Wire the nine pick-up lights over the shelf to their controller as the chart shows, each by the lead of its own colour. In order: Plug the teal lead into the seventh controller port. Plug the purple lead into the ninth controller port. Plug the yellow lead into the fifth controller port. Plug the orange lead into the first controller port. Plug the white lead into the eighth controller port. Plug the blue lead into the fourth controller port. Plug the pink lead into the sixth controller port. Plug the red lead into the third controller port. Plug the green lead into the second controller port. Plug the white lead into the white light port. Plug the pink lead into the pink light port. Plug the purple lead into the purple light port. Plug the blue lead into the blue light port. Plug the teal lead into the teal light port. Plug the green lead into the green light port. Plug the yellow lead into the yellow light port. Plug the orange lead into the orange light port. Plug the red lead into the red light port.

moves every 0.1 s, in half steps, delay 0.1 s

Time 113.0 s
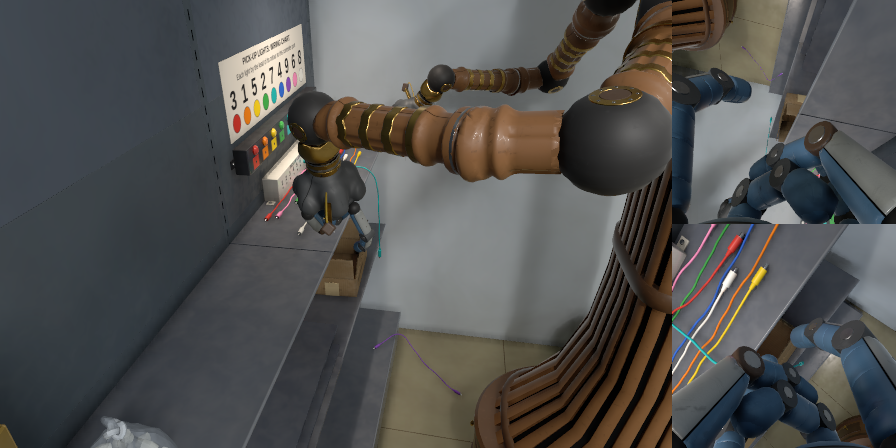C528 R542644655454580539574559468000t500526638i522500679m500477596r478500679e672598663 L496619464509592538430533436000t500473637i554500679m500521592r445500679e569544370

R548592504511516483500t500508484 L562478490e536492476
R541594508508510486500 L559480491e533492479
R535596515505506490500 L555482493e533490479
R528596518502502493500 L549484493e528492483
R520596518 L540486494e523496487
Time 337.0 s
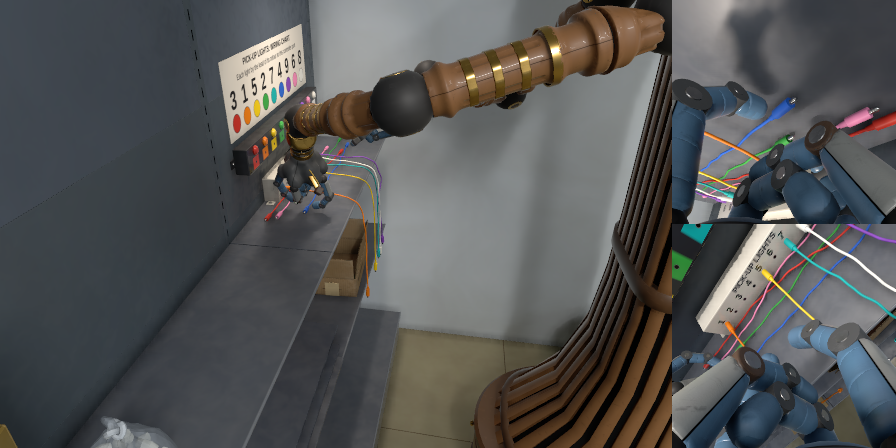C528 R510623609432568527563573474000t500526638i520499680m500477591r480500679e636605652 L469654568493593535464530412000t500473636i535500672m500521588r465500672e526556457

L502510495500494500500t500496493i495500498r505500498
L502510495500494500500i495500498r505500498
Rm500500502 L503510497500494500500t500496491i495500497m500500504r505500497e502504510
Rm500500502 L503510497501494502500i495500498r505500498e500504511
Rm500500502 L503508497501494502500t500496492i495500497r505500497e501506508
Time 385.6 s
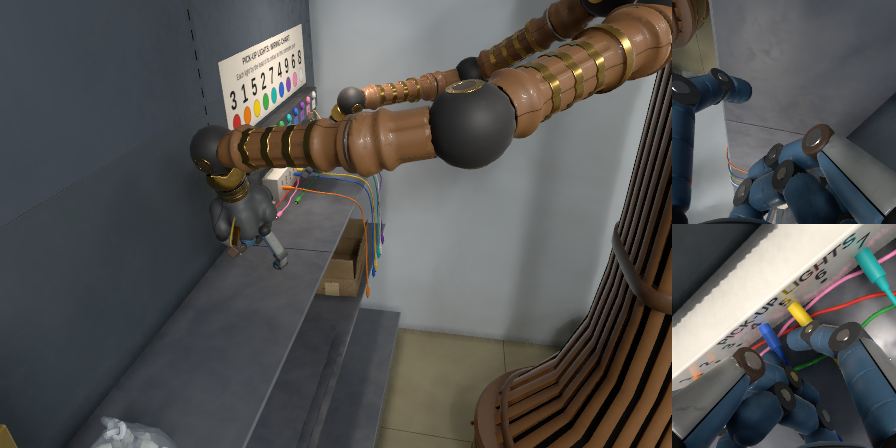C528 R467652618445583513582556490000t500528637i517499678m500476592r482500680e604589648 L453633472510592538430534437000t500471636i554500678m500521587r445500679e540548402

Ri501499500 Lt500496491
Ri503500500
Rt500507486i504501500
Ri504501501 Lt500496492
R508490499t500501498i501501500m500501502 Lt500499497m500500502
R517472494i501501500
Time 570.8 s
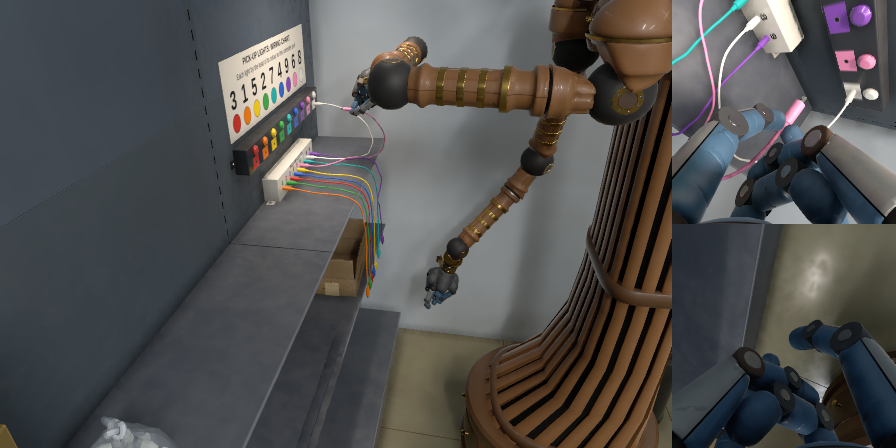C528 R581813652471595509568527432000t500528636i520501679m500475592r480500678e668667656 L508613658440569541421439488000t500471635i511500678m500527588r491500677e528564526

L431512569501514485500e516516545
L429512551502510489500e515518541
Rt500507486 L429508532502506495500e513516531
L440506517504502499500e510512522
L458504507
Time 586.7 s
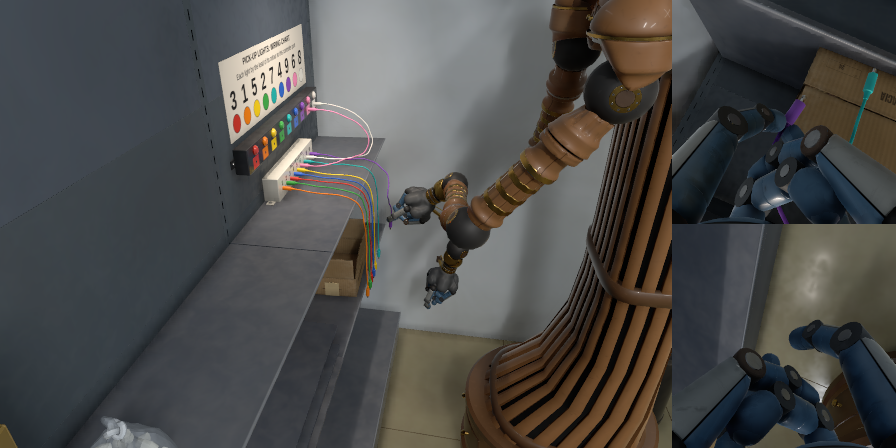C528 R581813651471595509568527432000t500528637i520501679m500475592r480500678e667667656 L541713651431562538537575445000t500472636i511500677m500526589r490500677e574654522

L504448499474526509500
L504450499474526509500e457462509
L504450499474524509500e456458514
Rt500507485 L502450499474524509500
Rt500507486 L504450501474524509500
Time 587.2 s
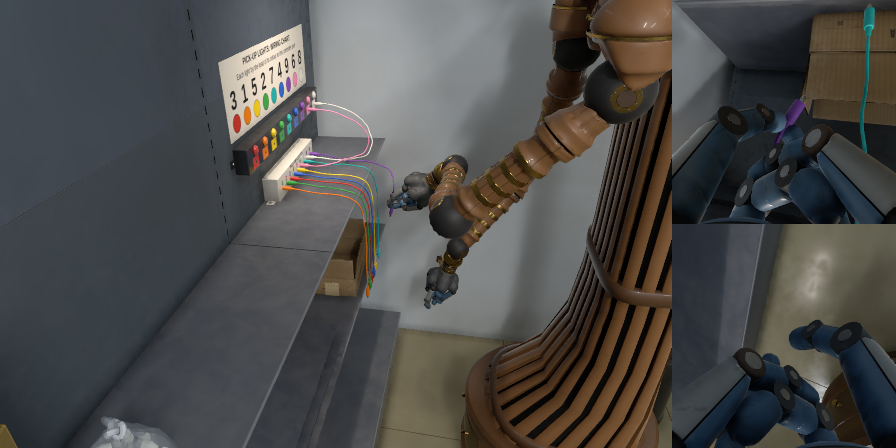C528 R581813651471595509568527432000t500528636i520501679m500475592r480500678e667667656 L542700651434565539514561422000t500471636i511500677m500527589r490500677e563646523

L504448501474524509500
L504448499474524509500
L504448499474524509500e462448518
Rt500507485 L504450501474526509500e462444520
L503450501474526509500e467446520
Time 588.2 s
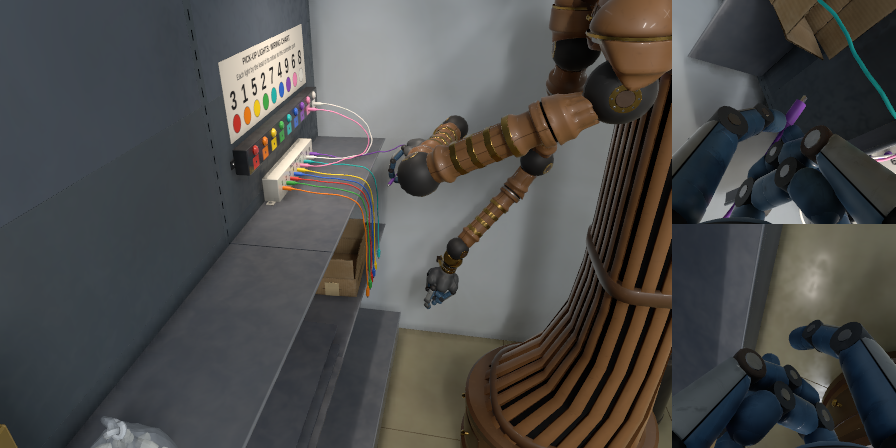C528 R581813651471595509568527432000t500528636i520501679m500475592r480500678e667667656 L543673652439570536463515408000t500472636i511500677m500526589r490500677e544619531

L491436499476526511500
L489434498476526511500
L487434498477526512500
L484432497479526512500e475428502
L482428498479526512500e477426502
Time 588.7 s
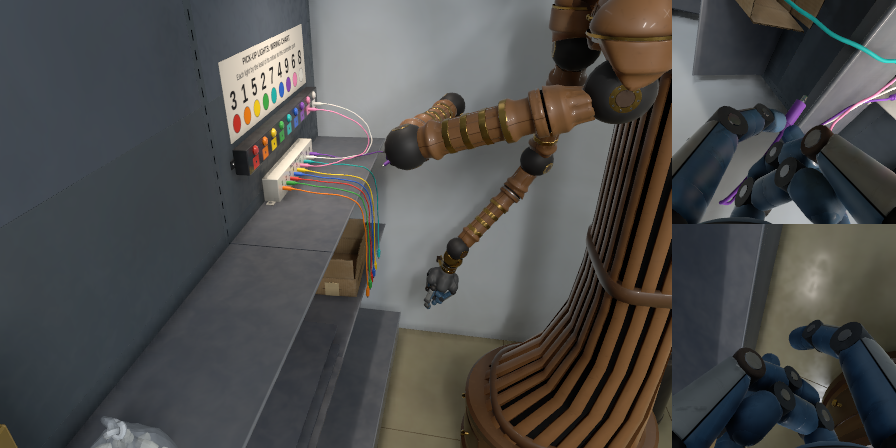C528 R581813651471595509568527432000t500528637i520501679m500475592r480500678e667667656 L540656652439571536440489421000t500472636i511500677m500526589r490500677e537602533

L480428498479528514500e477426495
Rt500507485 L481428500481528511500
Rt500507486 L480426498481528511500
L480426497479528514500
L480428497479526514500
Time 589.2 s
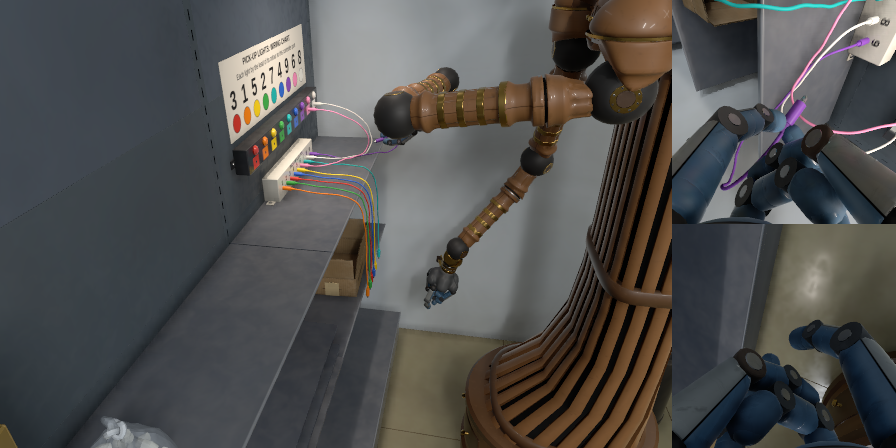C528 R581813652471595509568527432000t500528637i520501679m500475592r480500678e668667656 L534636652441571538424467443000t500471636i511500677m500527589r490500677e531581532

L480428498479526512500e491426493
Rt500506485e495500498 L477430500481528511500
L470432500481528511500
L446444498482528509500
L423464500484530503500
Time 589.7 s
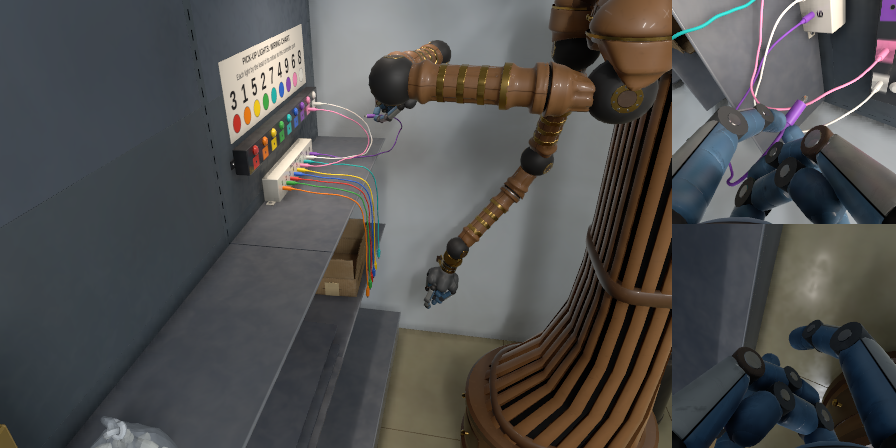C528 R581813651471595509568527432000t500528636i520501679m500475591r480500678e667667655 L526615653442571540418447477000t500471636i511500677m500527589r490500677e528559527

L405484502490526497500
L399506502495520491500
Rt500507486 L398516505499516490500
L398518506502512493500e496520489
L406514510501508496500
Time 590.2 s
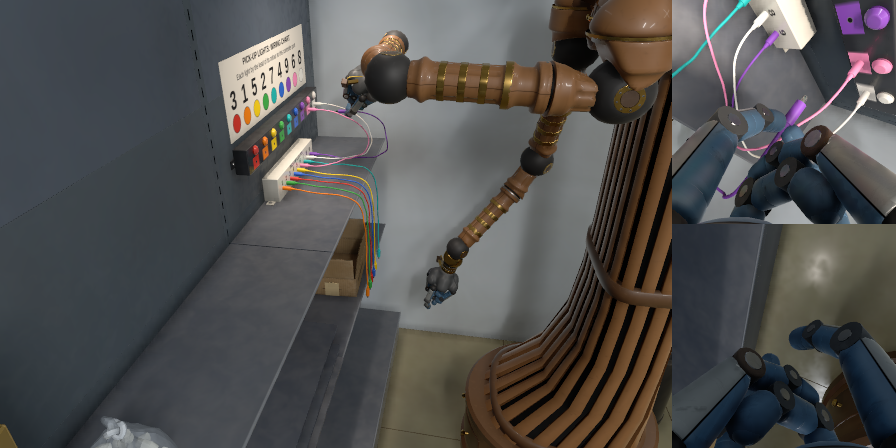C528 R581813651471595509568527432000t500527636i520501679m500475592r480500678e667667656 L502614655454577544414449497000t500472636i511500677m500526589r490500677e526560520

L419510510501506497500
L438508509
L457506505
L479502501
hold
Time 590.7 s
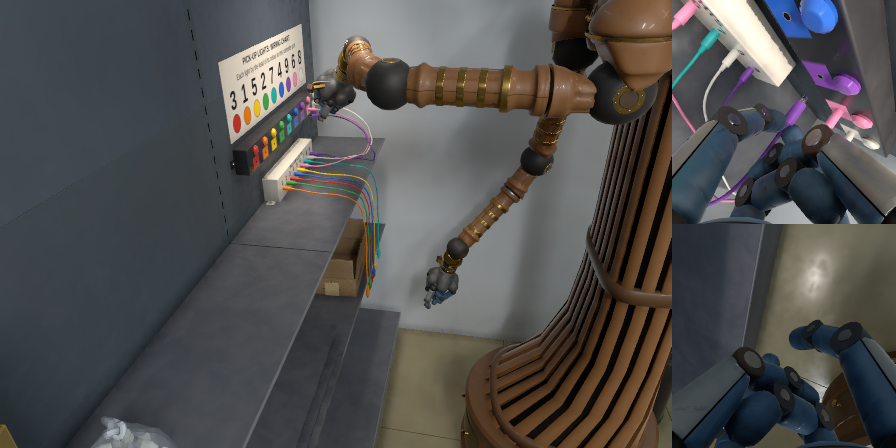C528 R581813652471595509568527432000t500527636i520501679m500475592r480500678e668667656 L482617658458578546412452502000t500472636i511500677m500527589r490500677e527563522

hold
Rt500507486
L501498497
hold
Rt500507485 L499498498501498502500
L496498499
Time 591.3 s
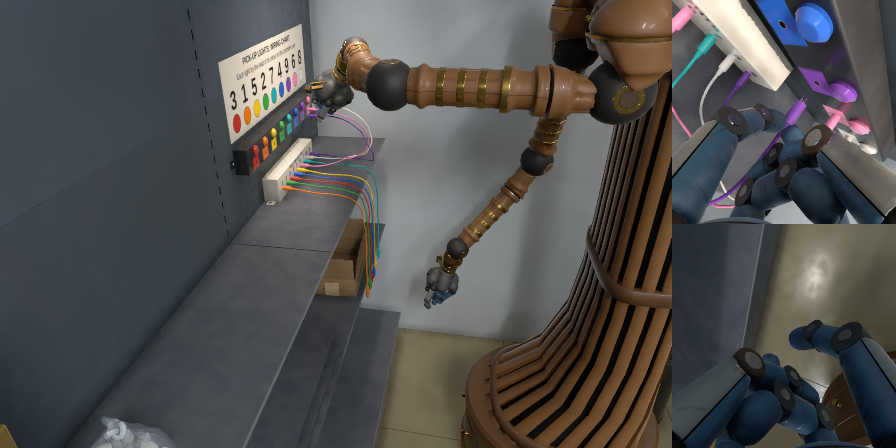C528 R581813651471595509568527432000t500528636i520501679m500475592r480500678e668667656 L481618659458578546413451501000t500471636i511500677m500527589r490500677e527563522

L493496498501498504500
L491496499501498504500
L493496498501498504500
Rt500507486 L496498499
L496498499501498502500
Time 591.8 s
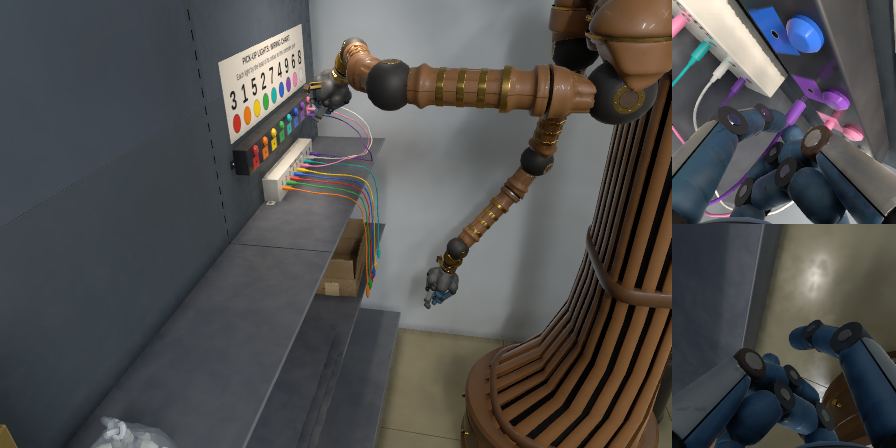C528 R581813651471595509568527432000t500528636i520501679m500475592r480500678e668667656 L478617659454576546414449499000t500472636i511500677m500526589r490500677e527564523

L495498498
L497498499
L497498499
L497498499
L496496499
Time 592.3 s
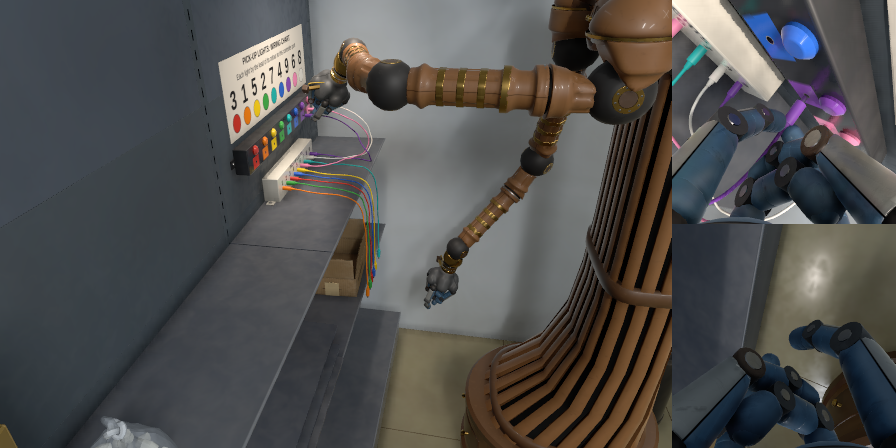C528 R581813651471595509568527432000t500528637i520501679m500475592r480500678e668667656 L476617660454576546414449498000t500472636i511500677m500526589r490500677e527564524

L495496498
Rt500507485 L493496498
Rt500507486 L492496496
hold
hold
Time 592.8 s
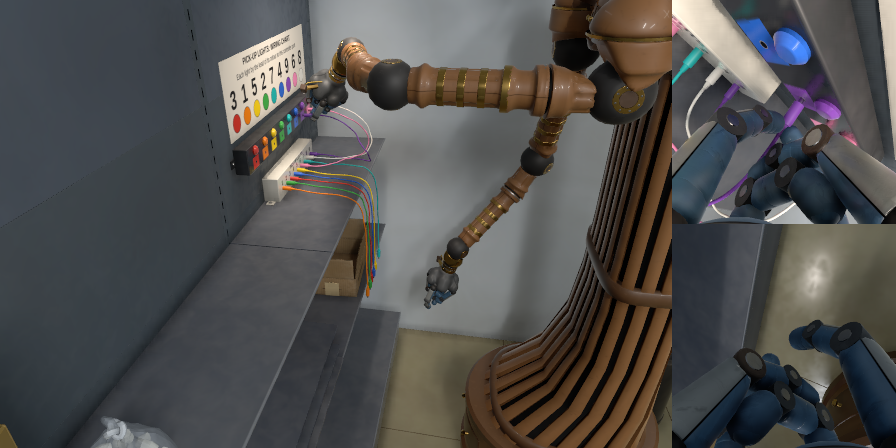C528 R581813651471595509568527432000t500528637i520501679m500475592r480500678e668667656 L475617660454576546414449499000t500472636i511497677m500526589r490498677e527564525

L497498497
Rt500507485
L495498498
L490498497
L487496498
L485496499e503496509
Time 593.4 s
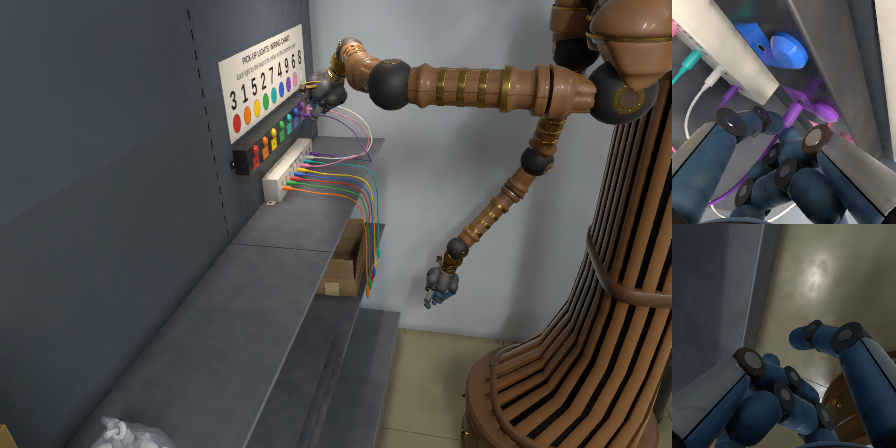C528 R581813651471595509568527432000t500528636i520501679m500475592r480500678e668667656 L474617660454576546414449499000t500472636i511495677m500526589r490496677e528564525

Rt500507486 L482496498
L479498495m500499514r509506496
L481500494i488507493m500499513r512510494
L486500496
L492498496t500494487i488506493
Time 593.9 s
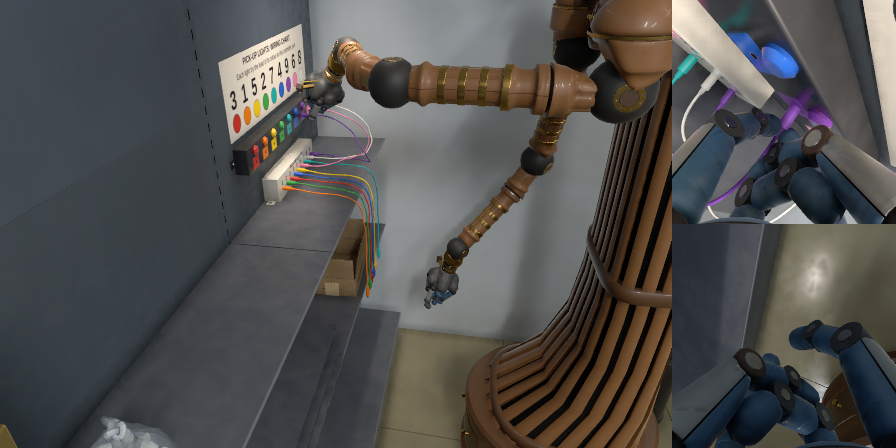C528 R581813651471595509568527432000t500528637i520501679m500475592r480500678e667667655 L473616660454576546414449499000t500472636i511493677m500526589r490494678e528563526

L501500496
L506502494t500494486
L508502493
Rt500507485 L508502493
Rt500507486
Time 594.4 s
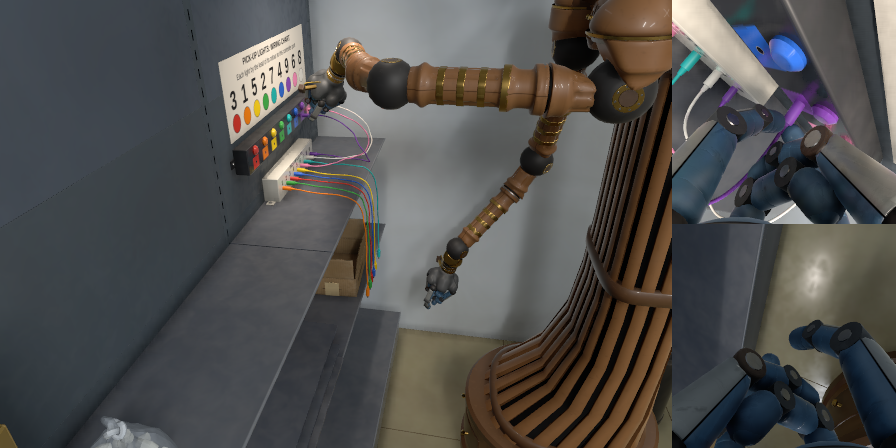C528 R580813651471595509568527432000t500528636i520501679m500475592r480500678e667667655 L474617660454576546414449499000t500472635i511499677m500526589r490501678e528564525

hold
hold
Li507500501r493500501
Rt500506485
Li507499501r493500501
Lt500494488i507500500r493500500
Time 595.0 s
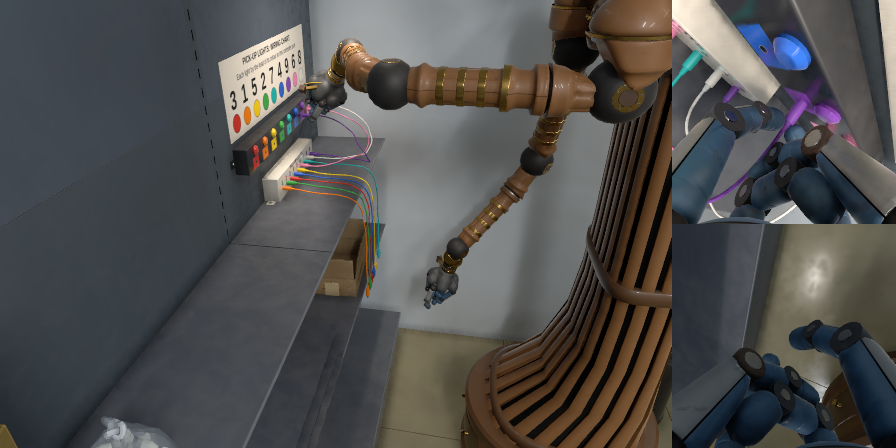C528 R581813651471595509568527432000t500528636i520501679m500475592r480500678e667667655 L474617660453576546414448498000t500472635i516501678m500526589r485502678e527564525

Lt500494489i502500500r497499500
Li500500501r500499500
Lt500495488i498500501
Rt500507486 Lt500495487r502499500
Lt500494486
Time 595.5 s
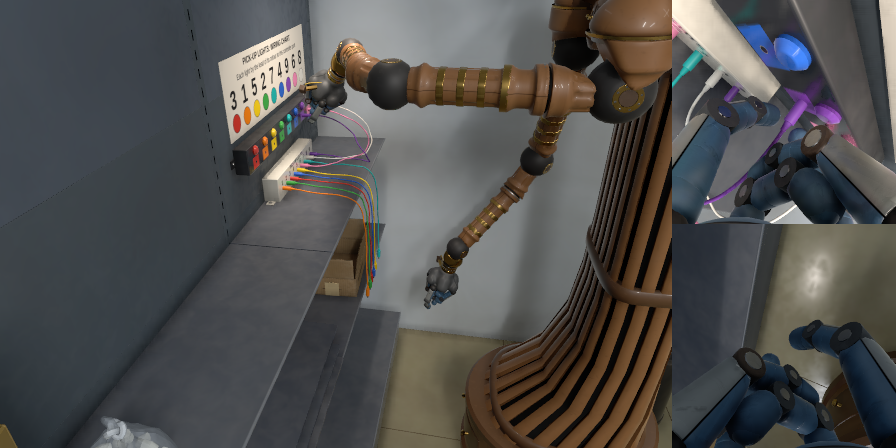C528 R581813651471595509568527432000t500527636i520501679m500475592r480500678e667667655 L474617660453576546414448498000t500471636i519500679m500526589r482501679e527564525

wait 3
Rm500502513
Lt500494487
hold
hold
Rt500507486 L523484492
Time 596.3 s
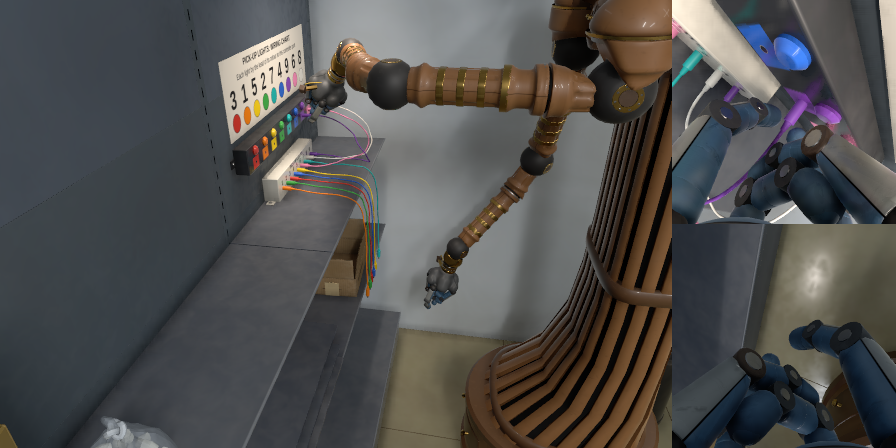C528 R581813651471595509568527432000t500527636i520501679m500475592r480500678e667667655 L474617660453576546414448498000t500471636i518500679m500526589r483500679e527564525

L546470486t500494486
L568466482e496476476
L586472478e496474476
L596484472502496499500
L597498468505492496500
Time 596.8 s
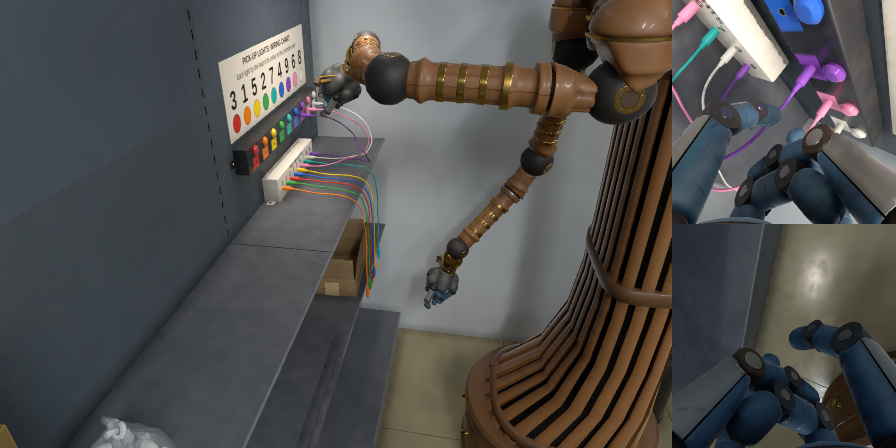C528 R581813652471595509568527432000t500528637i520501679m500475592r480500678e668667656 L491611656453575546415448497000t500471635i518500679m500526589r483500679e526558518

L580516461513482495500t500494487
Rt500507485 L559530458519474493500
Rt500507486 L544534457521472493500
L538536459520470495500
L537536459520470495500t500494486e500544487
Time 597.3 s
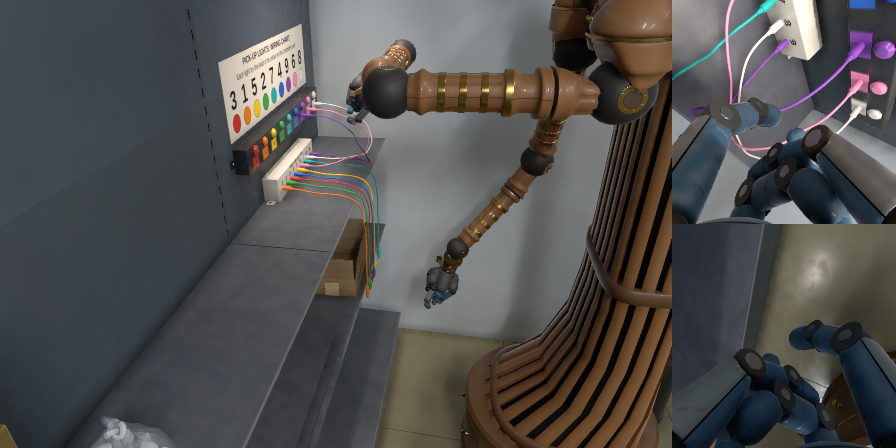C528 R581813651471595509568527432000t500528637i520501679m500476592r480500678e668667656 L507616646448571547415454475000t500471636i518500679m500526589r483500679e524566510

L537536461521470495500
Rt500506485 L537534459521470495500
L537534459520470495500
L535534460520470495500
L535536462520470495500t500494487
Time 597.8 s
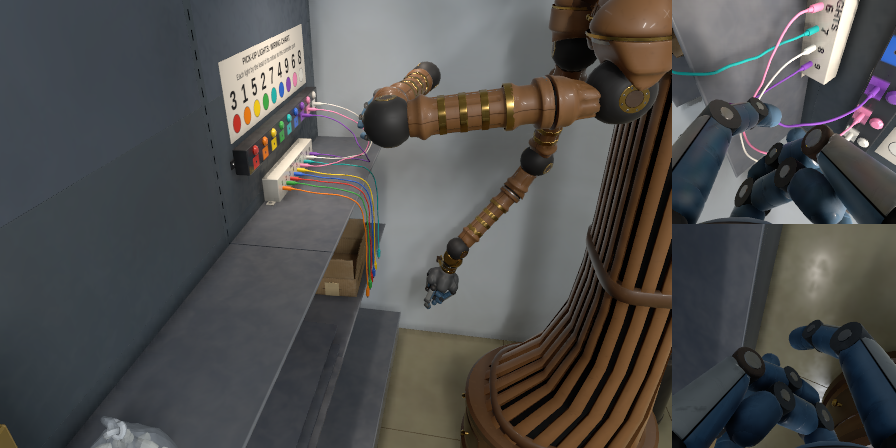C528 R581813651471595509568527432000t500528636i520501679m500475591r480500678e667667656 L517626635438565545424466444000t500471635i518500679m500526589r483500679e524580506

L537536461522470496500
Rt500507486 L537534461522470496500
L535536460520470495500
L533536461520470495500t500494486e518558504
L533538463521470495500e520556503
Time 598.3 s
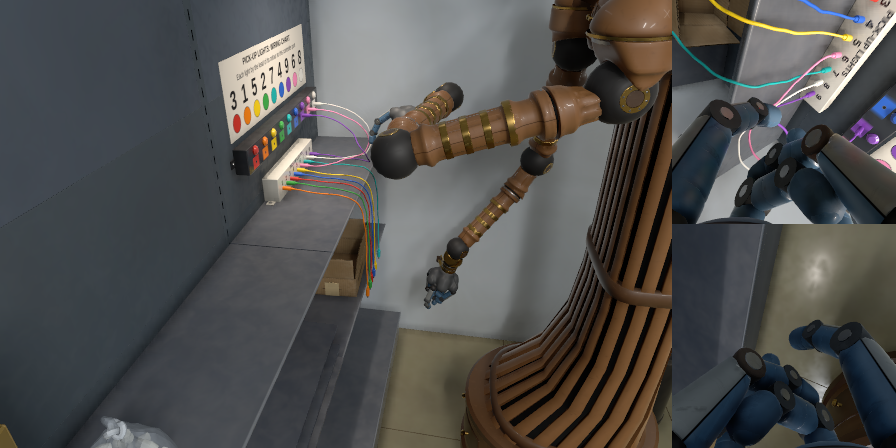C528 R581813651471595509568527432000t500528636i520501679m500475592r480500678e668667656 L527637623429559538445486418000t500471636i518500679m500526589r483500679e529601504

L530540464521470495500e526564501
L527544467521472495500e528568496
L523550469523472492500e531566491
L518552472523472492500t500494487
L515556476524474491500
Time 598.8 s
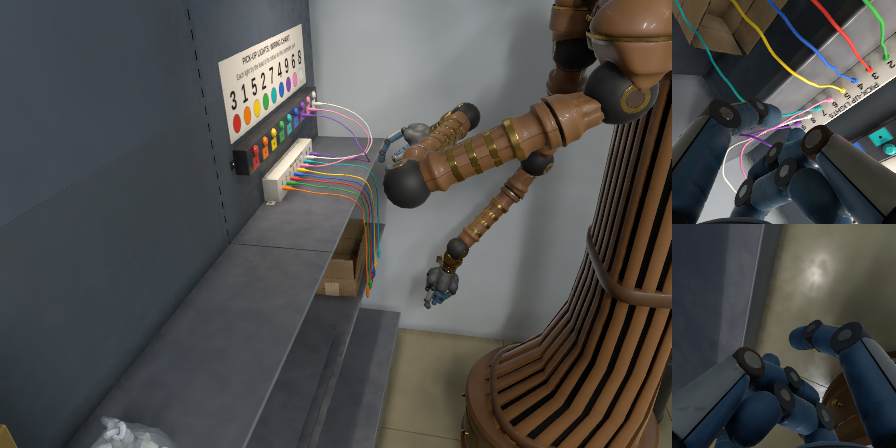C528 R581813651471595509568527432000t500528636i520501679m500475592r480500678e667667655 L533649614424557530469509405000t500471635i518500679m500526589r483500679e537619502

L511560477524476491500
Rt500507486 L507562478526478491500
L504566482526478491500t500494486e540558469
L501570485528478488500e540554469
L499572485528480488500
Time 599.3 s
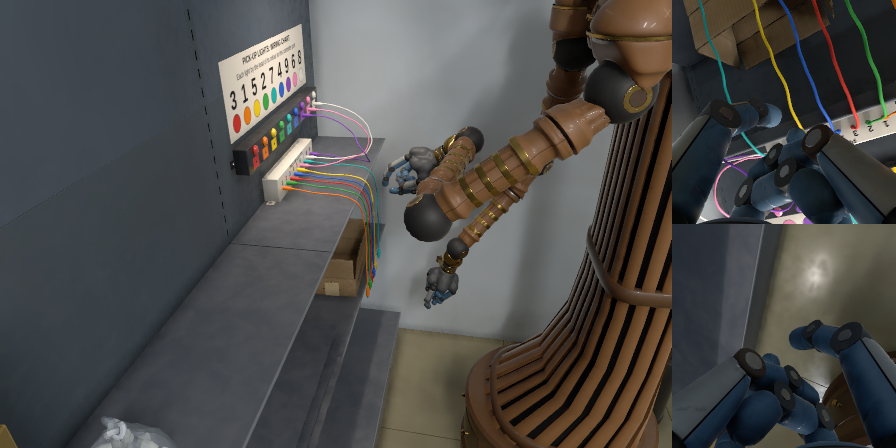C528 R581813651471595509568527432000t500528637i520501679m500475592r480500678e667667655 L535665609423558527491532406000t500471636i518500679m500526589r483500679e546634496

L497570486528480488500
L497570486528480488500
L499572485528480490500t500494487e547544466
Rt500507485 L499572485528480490500e546538467
Rt500507486 L497572484528482488500
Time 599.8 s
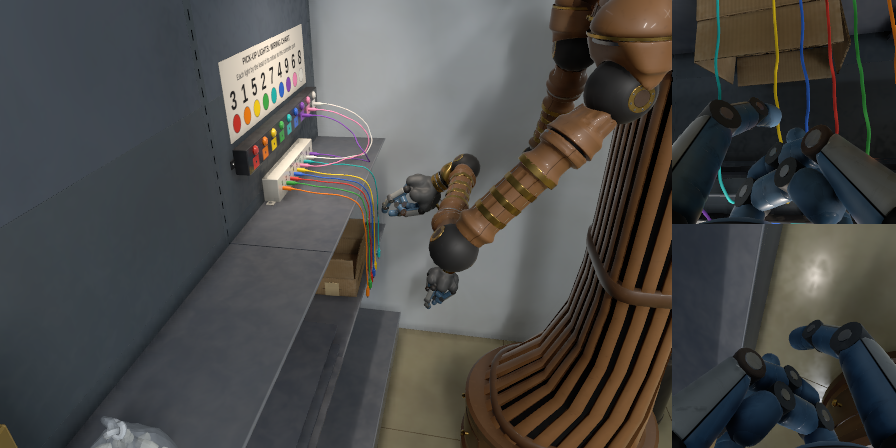C528 R581813651471595509568527432000t500528636i520501679m500476592r480500678e667667656 L534686606424560527515556418000t500471636i518500679m500526589r483500678e559648487

L497572486528482488500
L497570486529480487500t500494486
L497570486529480487500
Rt500506485 L497572486528480488500e544526480
L498572484528480488500e541522483
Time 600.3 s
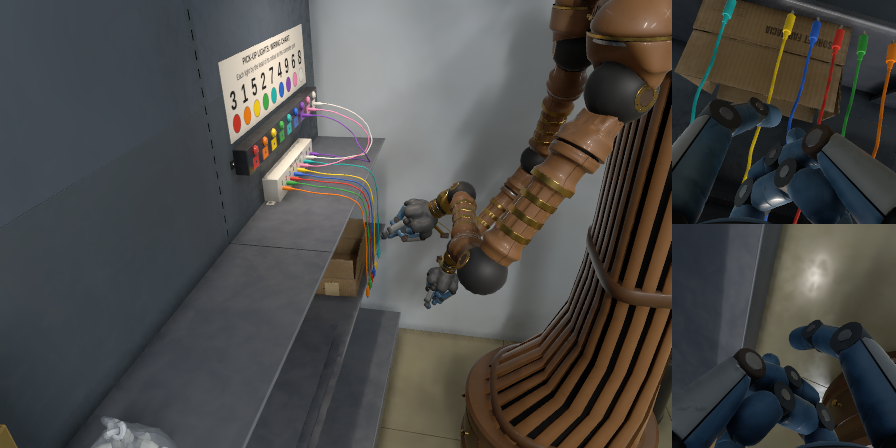C528 R581813651471595509568527432000t500528637i520501679m500476592r480500678e667667655 L533706603426561529536572441000t500471636i518500679m500526589r483500678e574659479

L497570484528482488500
L497564486526482489500t500494487
L498556488523484492500
Rt500507486 L501544491517488494500
L499532492513492493500
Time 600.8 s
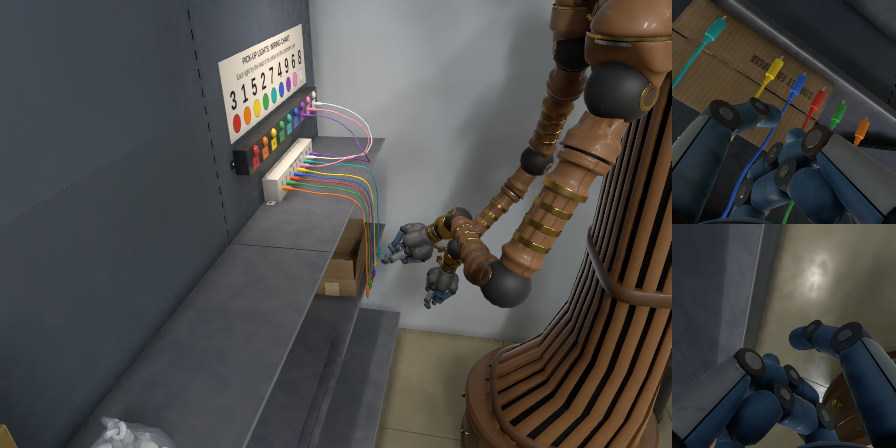C528 R581813651471595509568527432000t500527636i520501679m500475592r480500678e667667655 L531725600427561531553579468000t500471636i518500679m500526589r483500678e586665475

L501516496t500494486
L501504497502500499500
hold
hold
hold
Lt500494487
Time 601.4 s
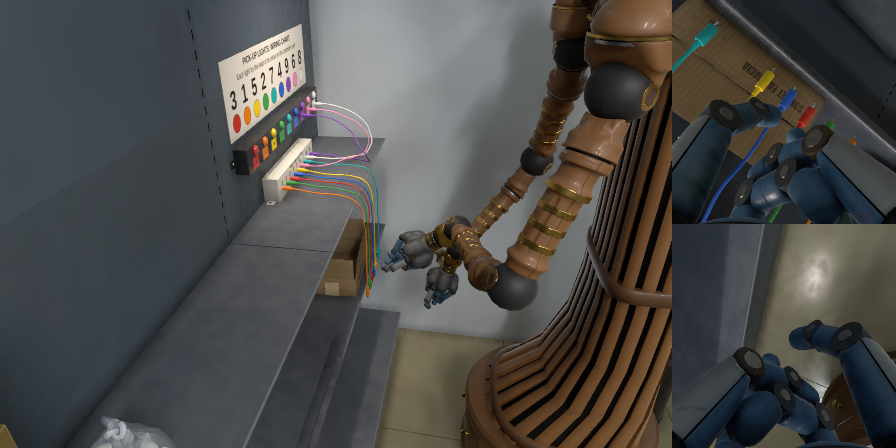C528 R581813651471595509568527432000t500528636i520501679m500475592r480500678e667667655 L531730599428561532556579475000t500471635i518500679m500526589r483500678e589666475

hold
L499498498
Rt500507486
Lt500494486
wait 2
L486506503501500502500
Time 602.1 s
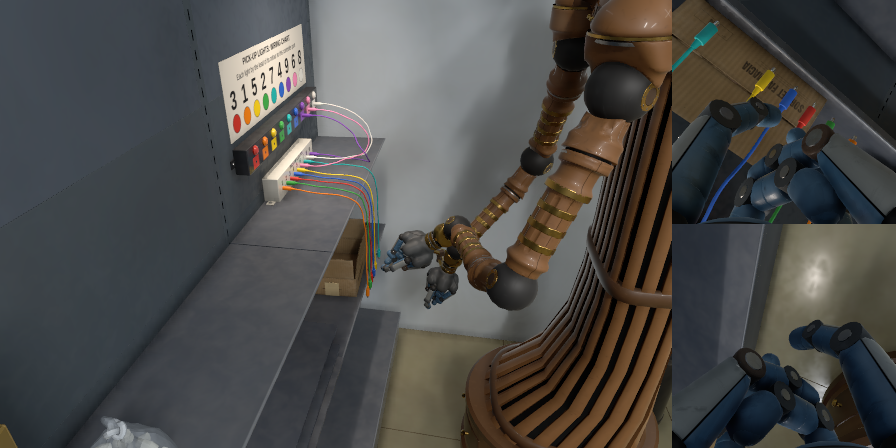C528 R581813651471595509568527432000t500528637i520501679m500475592r480500678e667667655 L531730599428562532556579475000t500471636i518500679m500526589r483500678e589666475

L469514509502500506500
L464518513t500494487
Rt500507485 L467520514501500504500e494500524
Rt500507486 L476518509
L485512505
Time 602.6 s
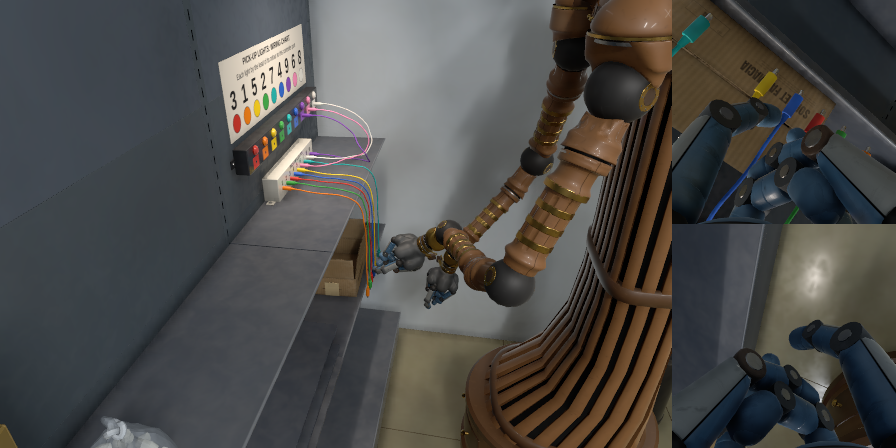C528 R581813651471595509568527432000t500528636i520501679m500476592r480500678e667667655 L523734602426559532554581476000t500471636i518500679m500526589r483500678e588666479

L492504501t500494486
hold
Rt500506485
hold
hold
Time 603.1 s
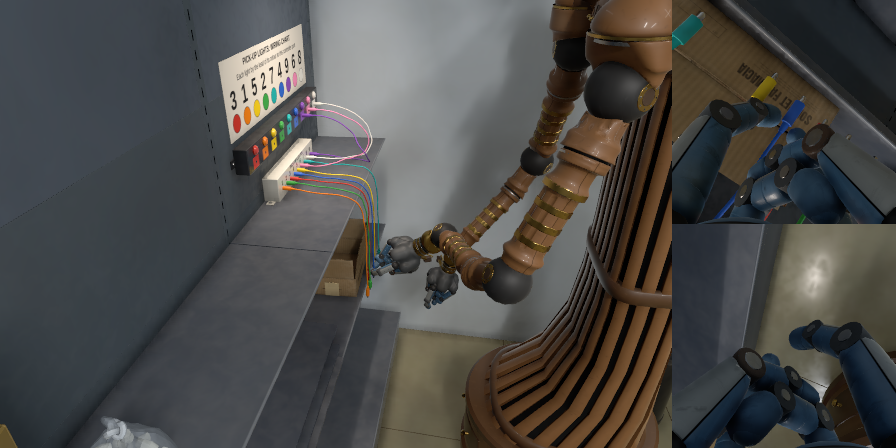C528 R581813651471595509568527432000t500528636i520501679m500475592r480500678e667667655 L521736603426559532553581476000t500471635i518500679m500526589r483500678e588666481

Lt500494487
Li492500498r508500498
Rt500507486
Li491500497r509500497
Lt500494486i490500496r510500496
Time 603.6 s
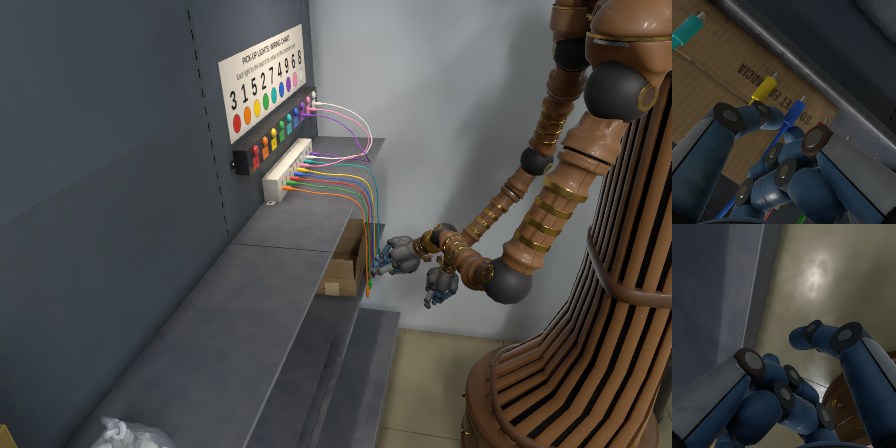C528 R581813651471595509568527432000t500527636i520501679m500475592r480500678e667667655 L521736603426559532553581476000t500471636i512500677m500526589r488500677e588666481

Lr510500496
Li490499496
Lt500494489i489499495r512500494
Li487499493r514500491
Li485499491r515500491
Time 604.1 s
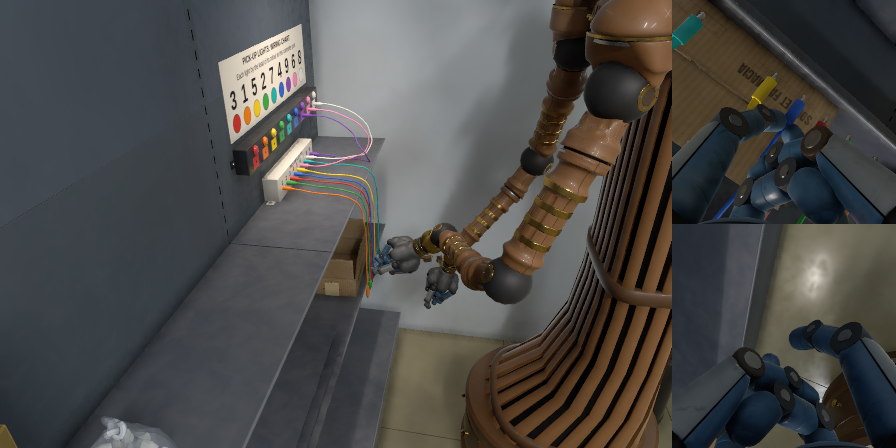C528 R581813651471595509568527432000t500528636i520501679m500475591r480500678e667667655 L521736603426559532553581476000t500471636i510500678m500526589r490500678e588666481

hold
hold
Rt500507486 L518482491
L533462486497502503500
L533440486490504508500
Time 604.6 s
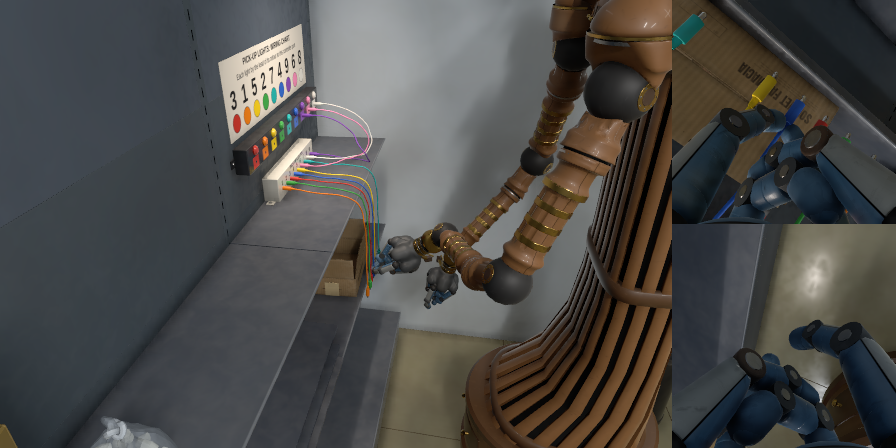C528 R581813651471595509568527432000t500528636i520501679m500476592r480500678e667667655 L523734602426559532553581476000t500472636i510499678m500526590r490500678e588666480

L526422491481506513500
L518412496474508516500e470486504
L511410500471508519500e465484515
L506410500471508519500e466484518
Rt500507485 L506408500471510519500e464484519
